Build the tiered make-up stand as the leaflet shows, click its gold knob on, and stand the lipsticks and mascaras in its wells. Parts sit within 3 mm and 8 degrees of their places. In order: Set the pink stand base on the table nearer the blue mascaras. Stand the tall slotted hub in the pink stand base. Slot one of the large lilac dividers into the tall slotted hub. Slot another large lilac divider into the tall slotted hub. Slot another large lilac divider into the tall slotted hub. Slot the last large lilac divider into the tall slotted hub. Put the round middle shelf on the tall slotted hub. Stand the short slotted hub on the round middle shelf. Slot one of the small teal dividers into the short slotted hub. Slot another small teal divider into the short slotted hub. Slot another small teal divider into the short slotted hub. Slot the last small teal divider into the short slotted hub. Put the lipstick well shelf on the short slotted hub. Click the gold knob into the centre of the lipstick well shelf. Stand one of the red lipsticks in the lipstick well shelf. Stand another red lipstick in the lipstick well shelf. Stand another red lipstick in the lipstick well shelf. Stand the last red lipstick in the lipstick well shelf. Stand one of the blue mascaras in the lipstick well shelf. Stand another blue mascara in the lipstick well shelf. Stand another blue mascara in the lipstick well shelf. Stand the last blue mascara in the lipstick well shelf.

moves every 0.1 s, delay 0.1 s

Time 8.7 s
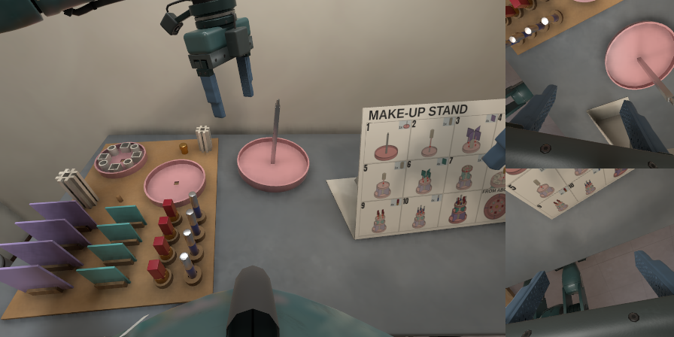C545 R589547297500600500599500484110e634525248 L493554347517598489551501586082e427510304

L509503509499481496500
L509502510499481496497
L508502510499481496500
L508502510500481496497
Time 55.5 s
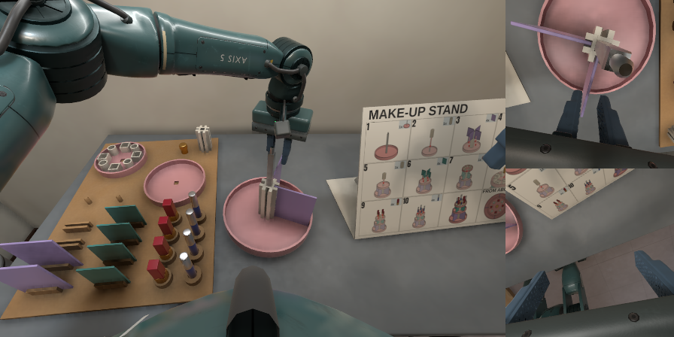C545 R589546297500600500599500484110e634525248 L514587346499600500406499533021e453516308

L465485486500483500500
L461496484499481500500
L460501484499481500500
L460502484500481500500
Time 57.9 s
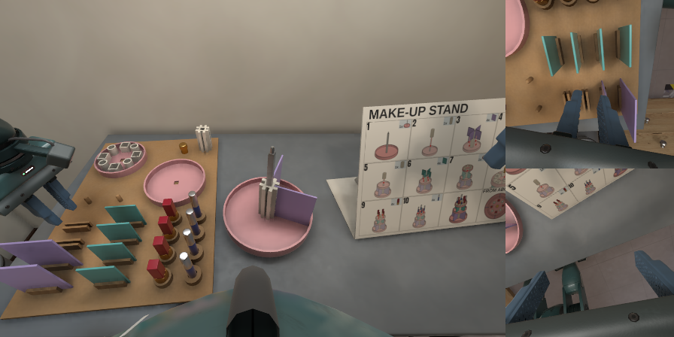C545 R589546297500600500599500484110e634525248 L415585305500600499478499403021e368531249

L462502485500481501500
L464502486500483501500
L472505489500487501500
L484511494499492500500
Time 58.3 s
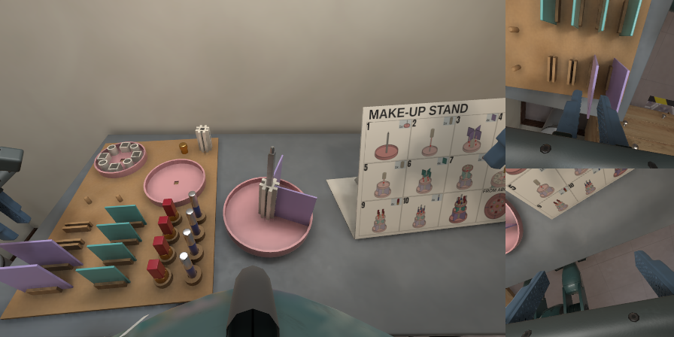C545 R589546297500600500599500484110e634525248 L399586298500600500504500400021e366542233

L494511498
L498506500
L500501500
hold
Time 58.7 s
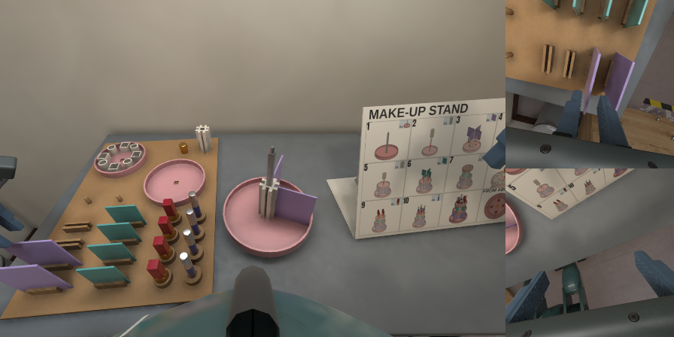C545 R589546297500600500599500484110e634525248 L396590297500600499509499400021e367544229

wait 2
L501508500501500501500
L501517500
L501524500
L500524500
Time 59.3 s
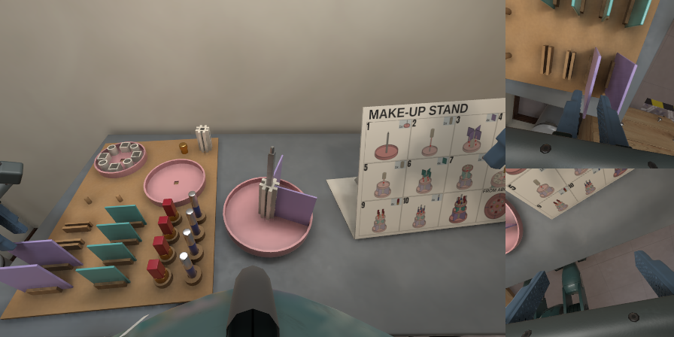C545 R589546297500600500599500484110e634525248 L397593297499600500509500400021e367544229

L500520500
L500514500
L500507500
hold
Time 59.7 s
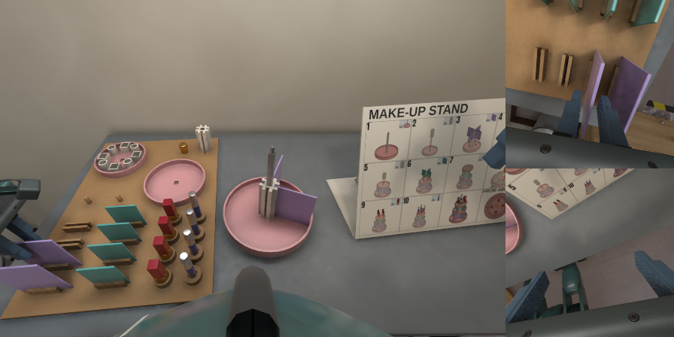C545 R589546297500600500599500484110e634525248 L397602297499600500508500400021e367544229

L500500500
L500500500500500500479
hold
hold
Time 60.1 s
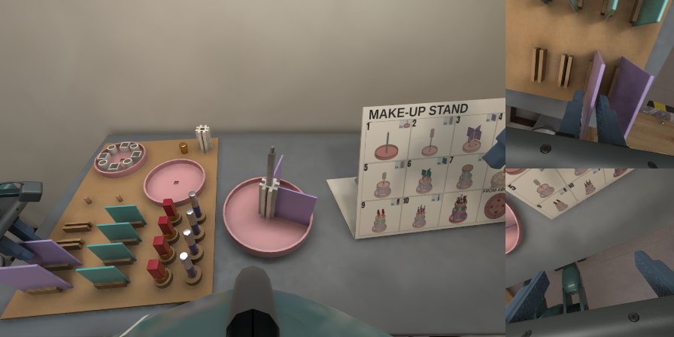C545 R589546297500600500599500484110e634525248 L397602297499600500509500400014e367544229

hold
hold
hold
L500490500
L501478500
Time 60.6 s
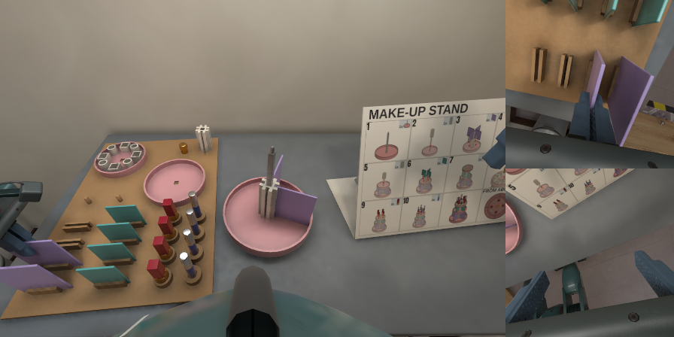C545 R589546297500600500599500484110e634525248 L397602297499600500508500400003e367544229

L502469501
L504464501500501500500
L509461504
L516462506500502500500
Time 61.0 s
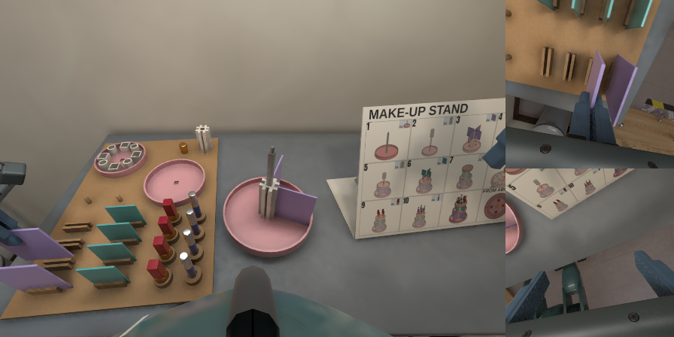C545 R589546297500600500599500484110e634525248 L398590298499600500508500400003e367543230

L526468511500504500500
L535474515499505500500
L543482518499506500500
L548489519500506500500e510467544
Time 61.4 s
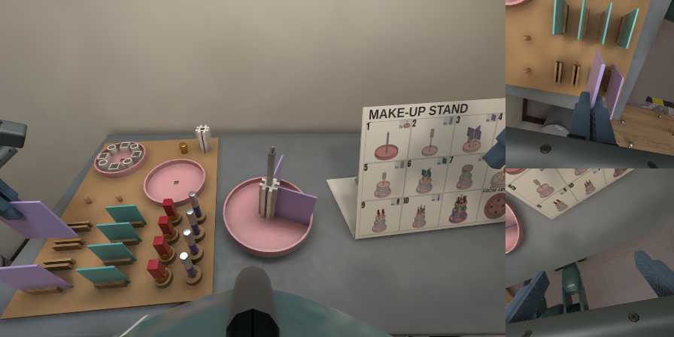C545 R589546297500600500599500484110e634525248 L408576302499600500503500400003e367535241

L550493520500506499500e515465544
L550494521500507499500e519470545
L551496521500507499500e524474546
L551496521501507499500e529477545
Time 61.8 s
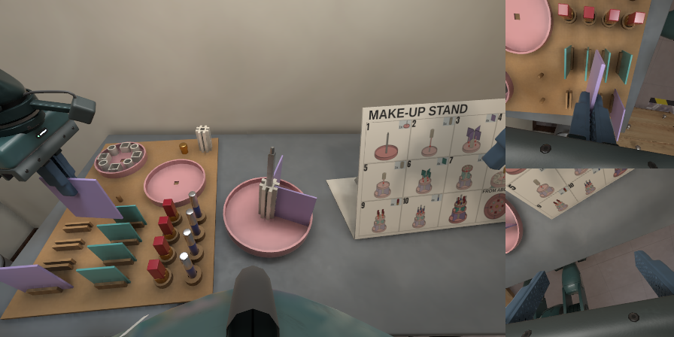C545 R589546297500600500599500484110e634525248 L429572310499600499493499400003e373522261

L550495521501507499500e534478543
L551495521500507499500
L551495521500507499500
L551495521501507499500
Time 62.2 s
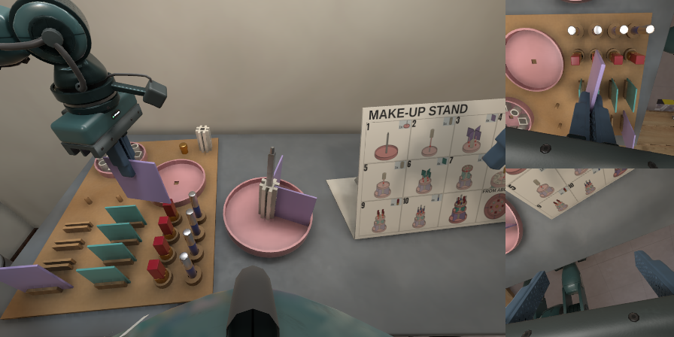C545 R589546297500600500599499484110e634525248 L450570319499600499483499401003e387512280

L551495521501507500500
L550495521500506500500
L550495521500506499500
L550495521500507499500
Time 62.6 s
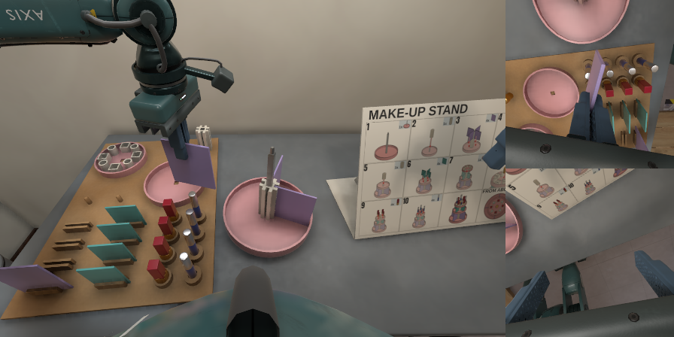C545 R589546297500600500599499484110e634525248 L469569327499600500474499403003e406508295

L544496519501507500500
L536498516501505500500
L523504510501503499500
L511510505
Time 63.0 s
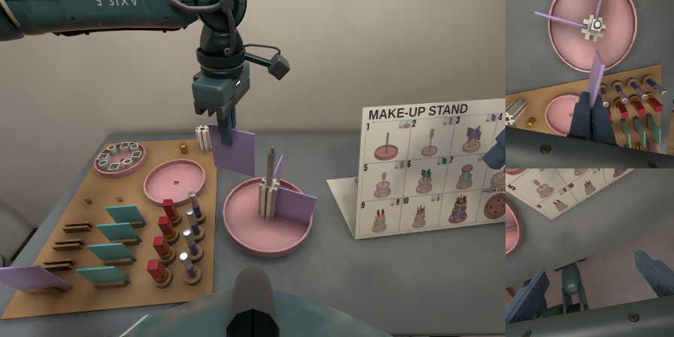C545 R589546297500600500599500484110e634525248 L491567336499600499465499406003e424508303

L502509502
L500503501500500500500
hold
hold
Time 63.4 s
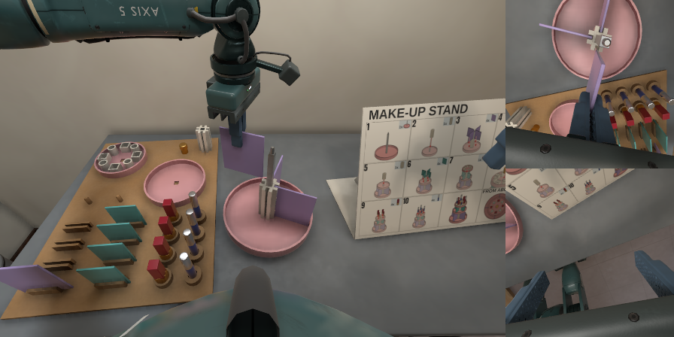C545 R589546297500600500599500484110e634525248 L494570337500600500464500407003e427510304

hold
L501505500
L501509499500500501500
L501511499
L501509500
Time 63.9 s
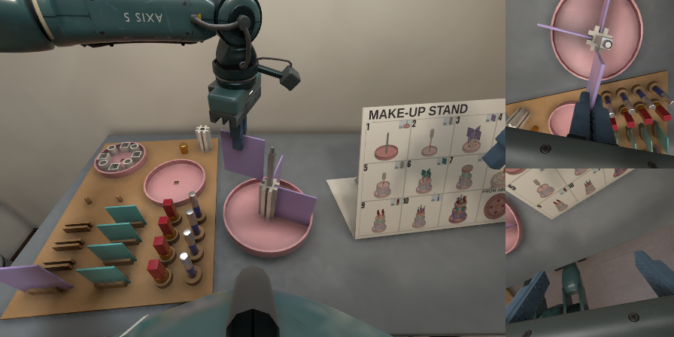C545 R589546297500600500599500484110e634525248 L494572337499600500464499407003e427510305

L500510500
L500513500e500502501
L501521500
L502529499
